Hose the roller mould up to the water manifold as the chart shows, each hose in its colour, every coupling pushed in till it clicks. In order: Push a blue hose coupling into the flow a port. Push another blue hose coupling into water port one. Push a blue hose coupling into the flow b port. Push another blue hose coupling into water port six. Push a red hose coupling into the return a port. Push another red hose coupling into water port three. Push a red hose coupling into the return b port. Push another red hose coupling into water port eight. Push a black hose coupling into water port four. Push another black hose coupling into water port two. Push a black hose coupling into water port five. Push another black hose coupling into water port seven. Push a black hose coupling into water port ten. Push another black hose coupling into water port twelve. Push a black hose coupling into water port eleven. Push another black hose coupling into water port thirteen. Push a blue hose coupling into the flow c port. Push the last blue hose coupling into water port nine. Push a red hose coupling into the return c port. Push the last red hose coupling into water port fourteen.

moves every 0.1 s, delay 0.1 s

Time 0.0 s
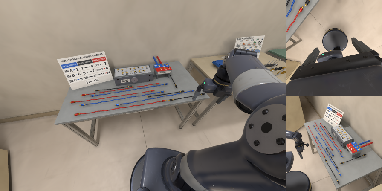C549 R583598329500600500598500481110e545522256 E511549

hold
B503501503
B513502511
R500500501 B525505521
B537508531
B546511539
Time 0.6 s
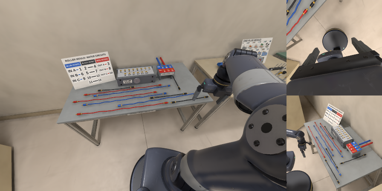C549 R583598329500600501598500481110e545522256 E511549

B554512545
B559513550
B561514553
B562515554
B560515551
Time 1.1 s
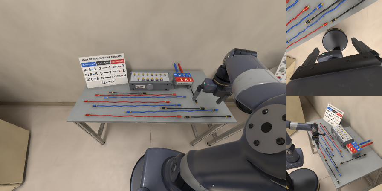C549 R583598329500600500598500481110e545522256 E511549

B554513545
B545510538
B536508531
B524505521
B512502510
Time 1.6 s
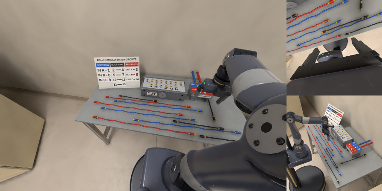C549 R583598329500600500598500481110e545522255 E511549

hold
hold
hold
hold
R500501500
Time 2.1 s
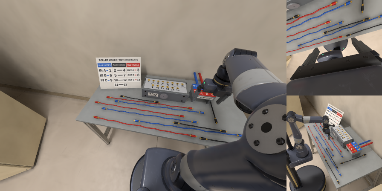C549 R583598329500600500598500481110e545522256 E511549

R500506499e500506500
R500513499e500514500
R500520500e500520500
R501525500e501521501
R501524500e501521501
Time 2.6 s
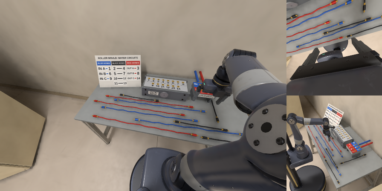C549 R583599329500600500598500481110e545522256 E511549

R500522500e500521500
R500520500e500521500
R500519499e500520499
R500514499e499520499
R500507500e499513499
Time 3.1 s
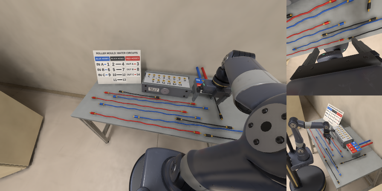C549 R583599329500600500598500481110e545522256 E511549

hold
hold
hold
hold
E499500
E483501
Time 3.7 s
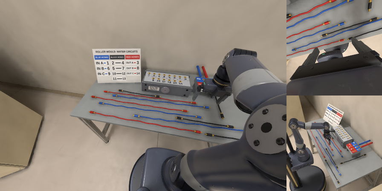C549 R583598329500600500598500481110e545522256 E511549

E456502
E428504
E417504
E428504
hold
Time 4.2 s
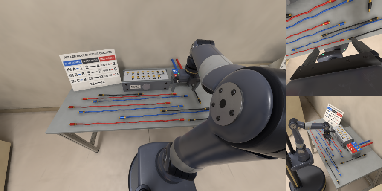C550 R547598350500600500599500513110e535522269 E493550

hold
hold
hold
hold
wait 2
R502503503498496500460
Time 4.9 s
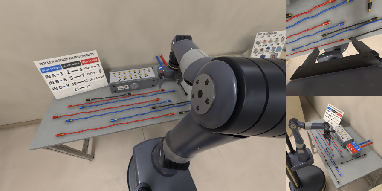C550 R539598354500600500598500520110e532521271 E489550

R503506507496492499460
R503509511494489498460
R503510512493486498460
R504511513493484497460
R505511514493483496468
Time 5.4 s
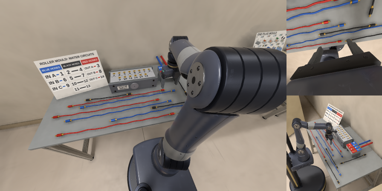C550 R540602358503600491592501539073e533523284 E489550

R505511514493482496500
R504512514493482495500
R504512514493483495500
R504511514493483494500
R504511514494483494500
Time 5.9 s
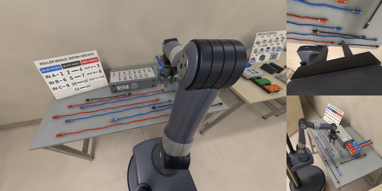C550 R542608366517597481575501567046e532526299 E489550

R504512513495483494500
R504512513495483493500
R504512513495483493500
R504513513496483493500
R504513513497483492500
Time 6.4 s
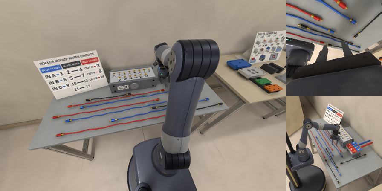C550 R544615374535591479549501587046e529531308 E489550

R503513512497482492500
R504513511497482492500
R504513511498483492500
R503514511499483491500
R503515511499482491500
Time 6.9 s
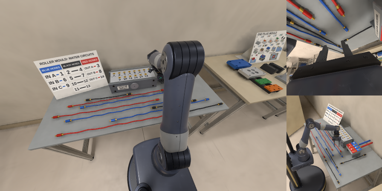C550 R546623381554583489519500598046e525534314 E489550

R503515510499483492500
R503515509500483492500
R503515508501483492500
R502516506501485493500
R501515505501489495500
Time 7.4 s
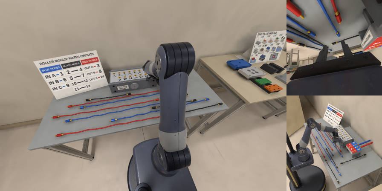C550 R548631386567574509487500599046e522536316 E489550

R501513504501494497500
R502510503
R502506501
R501502500
hold
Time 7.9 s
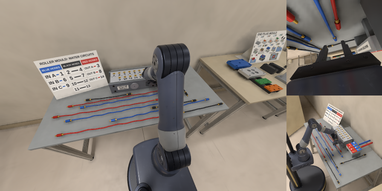C550 R548637388569571515479500598046e521537319 E489550

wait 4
R501499499
hold
hold
hold
R509503501500499500485
R518507503
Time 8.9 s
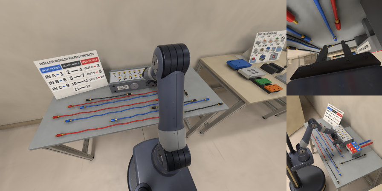C550 R550637388569571515479500598045e522537319 E489550

R527511505500499500500
R532514507
R531519507500499500500
R525521505
R515519503501499500500
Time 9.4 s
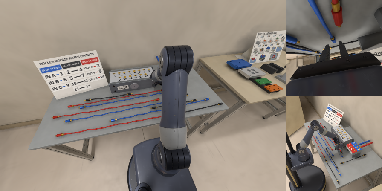C550 R564646391569571516477501597031e528542326 E489550

R507516501
R502510500
R501505499
hold
R501503499
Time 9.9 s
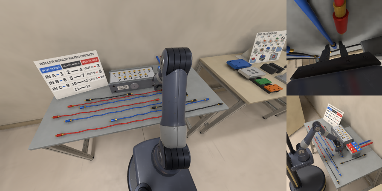C550 R566651392569570517477500597031e529544329 E489550

R501503499500500500469
hold
hold
hold
hold
hold
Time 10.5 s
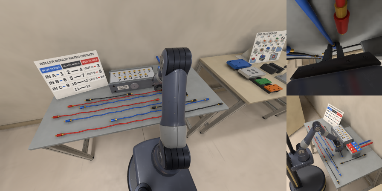C550 R566651392569570517477500597015e529544329 E489550

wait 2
R501492500499501502500
R501480500499502503500
R501473500499506506500
R501473499499510510500
R500475500499513512500
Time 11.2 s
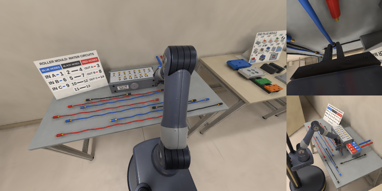C550 R566641392564576510485500599015e531540323 E489550

R500476500499514513500
R499477501499513513500
R499477502500513514500
R499477503501514514500
R499477503501514513500
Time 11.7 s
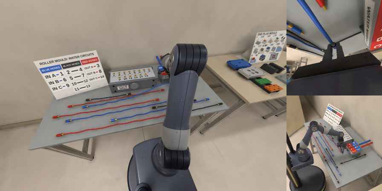C550 R566629393543590496511500599015e536538320 E489550

R498477504502514513500
R497478504503513513500
R497478506504513513500
R496479507504514513500
R496480508505514512500
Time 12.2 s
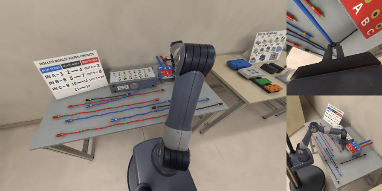C550 R564617396518598493536500593015e540537320 E489550

R495481509506513512500
R494481511506513512500
R494481512507514512500
R493483513508514511500
R493484513508513511500
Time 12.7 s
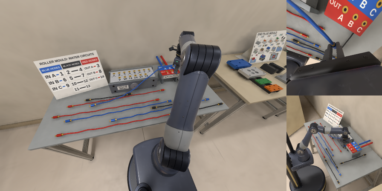C550 R560607403496600504558500581015e544537319 E489550

R493485515509513511500
R493486516509514510500
R493488518510514509500
R493490518510513509500
R493492519511513509500
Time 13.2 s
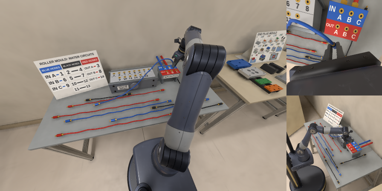C550 R556600412481595523577500564015e545537317 E489550

R493494520511513508500
R494497521512514507500
R494498521512514507500
R494500521512513506500
R495502521513513506500
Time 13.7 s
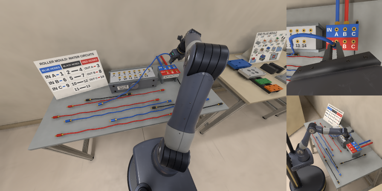C550 R553599424478585548590500543015e545535315 E489550

R495504521513513505500
R495506522513513504500
R494513528511511503500
R493520532508508502500
R495526526504504501500
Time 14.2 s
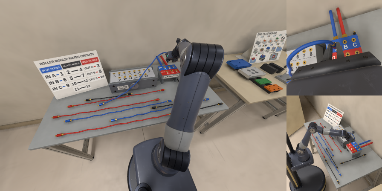C550 R550605439484572568597500522015e543538319 E489550

R497527515
R499521506
R499513501
R500506499
R500502499
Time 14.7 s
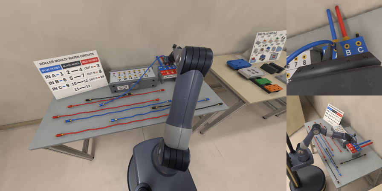C550 R549615443485571569598500522015e543542325 E489550

hold
R500500499
hold
hold
hold
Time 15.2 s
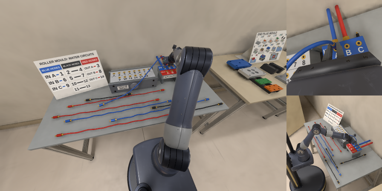C550 R549615443485571569598500522015e543542325 E489550

R500503498
R499507497
R499508497
R499506498
R500504499
R500504499
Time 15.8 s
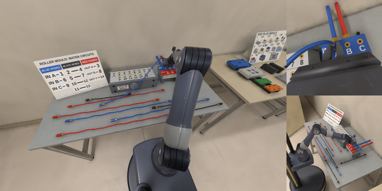C550 R548619442485571569598500522015e543543326 E489550

R500506500
R500507500
hold
hold
hold
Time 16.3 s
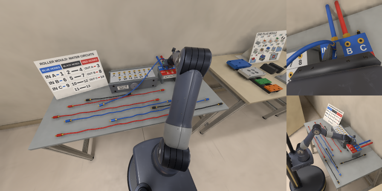C550 R548620442485570569598500522015e543543327 E489550

hold
hold
R500508500
R500513500
R500516500
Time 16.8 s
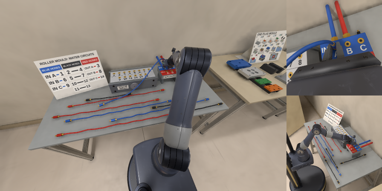C550 R548620443485570570598500521015e543543327 E489550

R500517500
R500513500
hold
R500510499
R500508499
R500507499
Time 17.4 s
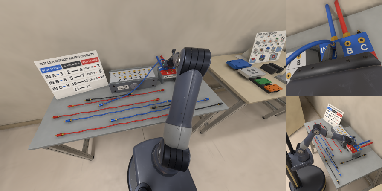C550 R548621443485569571598500521015e543543327 E489550

hold
hold
R500503499
R501500499498500500510
R501499498
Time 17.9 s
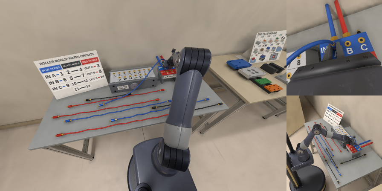C550 R548622442485570570598500521019e543543327 E489550

hold
hold
hold
hold
R502493490
R504485480
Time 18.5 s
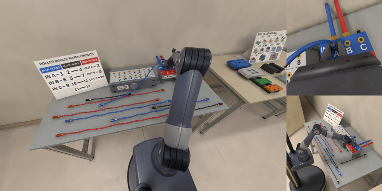C550 R549621442485571569598500522025e543542325 E489550

R506476471499501499500
R507471466497503499500
R507466463493507499500
R507463463488510499521
R503464464486512499500
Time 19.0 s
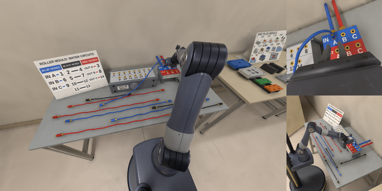C550 R552607425490576565599500514025e541531308 E489550

R497467463485513499500
R483477464485513499500
R471488467485513500500
R462498472485513501500
R458505476486513502500
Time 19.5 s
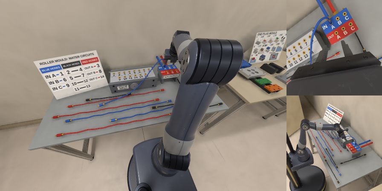C550 R544594406504590543600500491046e534526298 E489550

R455510479486512502500
R455511480486512503500
R455512481485512504500
R455512481486513505500
R454513481486513506500
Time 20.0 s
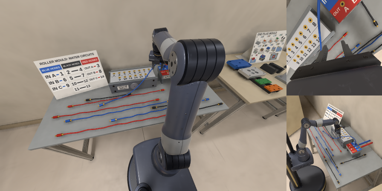C550 R520600395506598517595500468046e527529304 E489550

R455512481487512506500
R455513481487512507500
R455513481487512508500
R456512481488512508500
R456512481488512508500
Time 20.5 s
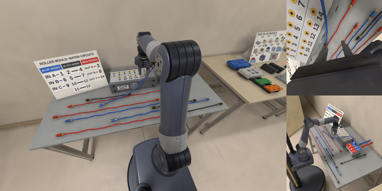C550 R495607385495600492585500447046e520532310 E489550

R456512481489512509500
R455512481489513510500
R456511481490513510500
R456512481490512511500
R456512480491512512500
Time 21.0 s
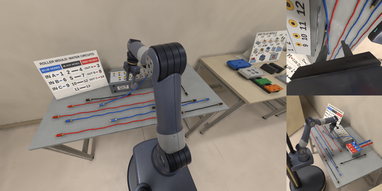C550 R471613375476594476570500428046e514535314 E489550

R456513481491513512500
R457514482492513512500
R458517483492512512500
R460523483493512513500
R465528484494512513500
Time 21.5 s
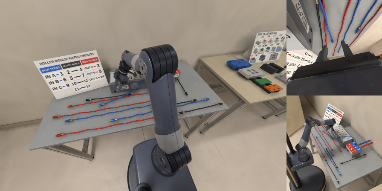C550 R447622365450581469552499415046e509538315 E489550

R475529488496510510500
R485527493497507507500
R492520496499504505500
R497512498500502503500
R499506499500501501500
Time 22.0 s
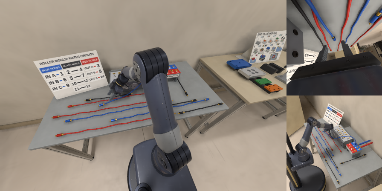C550 R436636360435571472540500408046e506541319 E489550

hold
hold
hold
hold
R493503496500499500484
R483506493
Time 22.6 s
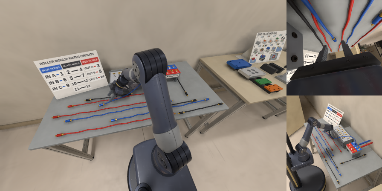C550 R435637360435571472540500408041e504542319 E489550

R473510490500499500500
R469513488500499500500
R471517488500498500500
R477520490
R486519493
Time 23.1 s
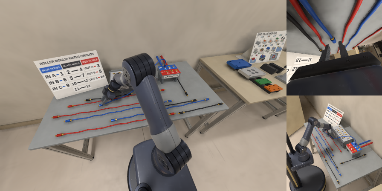C550 R420646354436571470542499409030e495548321 E489550

R493515496
R499509499
R500505500
R501502500
hold
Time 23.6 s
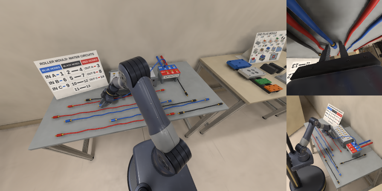C550 R418650354436571470542500409030e492550322 E489550

R501503499500500500470
hold
hold
hold
hold
hold
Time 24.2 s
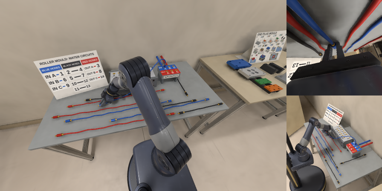C550 R418650354435570471542500409016e492550322 E489550

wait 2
R501491498500499498500
R501479498501498497500
R501467499503494494500
R501463500505491491500
R501463500507489489500
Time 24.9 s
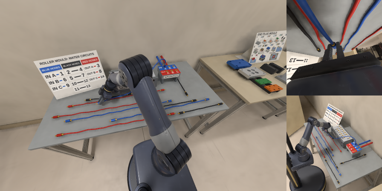C550 R418639353444577469549500413016e494545317 E489550

R502463500508488488500
R503464501508488489500
R503464502508488489500
R504464504509488489500
R506466505509488489500
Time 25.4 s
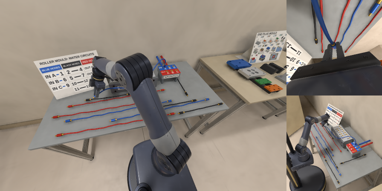C550 R419619354469591472567500426015e493542311 E489550

R508466507510488490500
R510467509510488491500
R512468510511488491500
R513469512511488491500
R514470513512488492500
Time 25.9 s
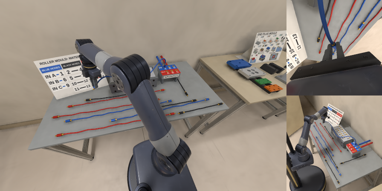C550 R424602360491599487582500443015e491542309 E489550

R515472514512488492500
R516472515512488493500
R517473517513488494500
R518473517514487494500
R517474517514487494500
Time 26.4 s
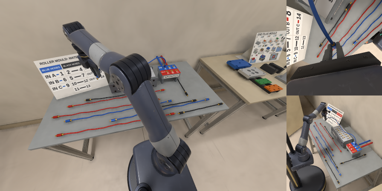C550 R433587369504599510593500464015e492539306 E489550

R516475518513488495500
R516476521514488496500
R514479524514488497500
R512482527514488497500
R510486530514488498500
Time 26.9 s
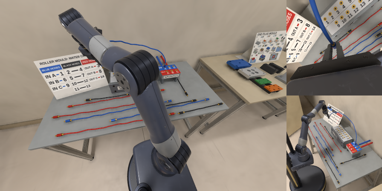C550 R440576381505593536599500486015e497536303 E489550

R507491533515488499500
R504496534515488500500
R500500533514488500500
R498504534514488501500
R495508534514488502500
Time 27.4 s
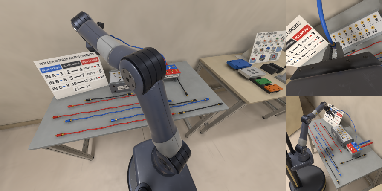C550 R440575400495581559600500508015e501534303 E489550

R494511537513490502500
R492514542511491502500
R491520545
R492526542502498501500
R495536527
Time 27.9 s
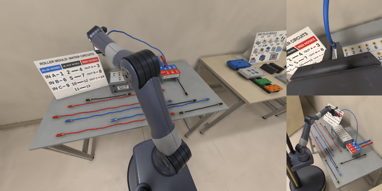C550 R436584422486571569598499521015e497542315 E489550

R499544509501500501500
R503547492
R506546482
R505540482
R503533488
